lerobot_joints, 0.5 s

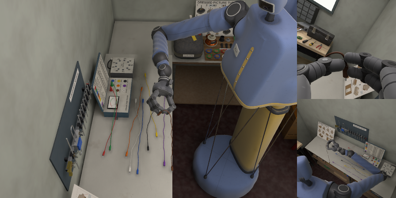R joints 50 36 -60 130 -20 -19 132, 643 185 1311, 34 94 -7, 85 -28 44, 0, tips 0 -14 159, 15 5 160, -15 12 161. Torso joints 867. Base. Camera 898 1048 2503, -14 -62 -77, -97 24 -2
{"j1.pos": 49.6, "j2.pos": 36.1, "j3.pos": -59.6, "j4.pos": 129.5, "j5.pos": -20.4, "j6.pos": -19.3, "j7.pos": 131.9, "grip.pos": 0, "thumb_x.pos": 0.0, "thumb_y.pos": -14.2, "thumb_z.pos": 158.9, "index_x.pos": 15.2, "index_y.pos": 5.1, "index_z.pos": 160.2, "middle_x.pos": -15.2, "middle_y.pos": 12.5, "middle_z.pos": 160.8, "t1.pos": 866.8, "forward.pos": 0.0, "left.pos": 0.0, "turn_left.pos": 0.0}

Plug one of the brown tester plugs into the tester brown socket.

{"j1.pos": 50.5, "j2.pos": 36.0, "j3.pos": -59.3, "j4.pos": 129.8, "j5.pos": -21.1, "j6.pos": -19.7, "j7.pos": 133.1, "grip.pos": 0, "thumb_x.pos": 0.0, "thumb_y.pos": -10.1, "thumb_z.pos": 156.5, "index_x.pos": 15.2, "index_y.pos": 2.3, "index_z.pos": 158.3, "middle_x.pos": -15.2, "middle_y.pos": 8.7, "middle_z.pos": 158.8, "t1.pos": 866.8, "forward.pos": 0.1, "left.pos": 0.0, "turn_left.pos": 0.0}
